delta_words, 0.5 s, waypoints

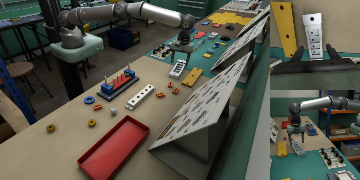R 261 460 834, 0 100 0, -88 0 47, 74. Camera 516, 0 63 78, 100 0 0

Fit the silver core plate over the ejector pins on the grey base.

R left 1 down 41 near 1 ccw 1
